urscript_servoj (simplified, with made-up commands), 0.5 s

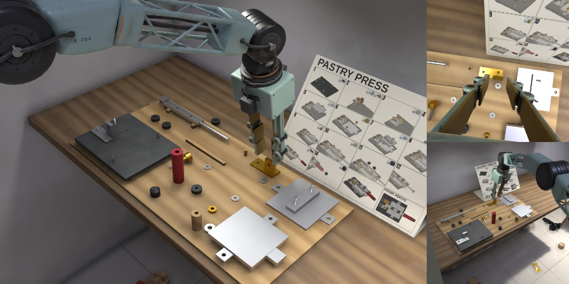R joints 15 72 36 4 60 -16, 1156 -280 100, 21 0 -98, -1 -100 -1, 46. Torso joints 153. Base. Camera 382 -864 844, 56 57 -60, 71 -70 0
servoj([0.2601, 1.2621, 0.6275, 0.0653, 1.0527, -0.2803])
rq_move(188)
set_torso([0.153])
set_base([0.000, 0.000, 0.0000])

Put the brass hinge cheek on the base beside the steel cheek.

servoj([0.2587, 1.2886, 0.6084, 0.0656, 1.0451, -0.2796])
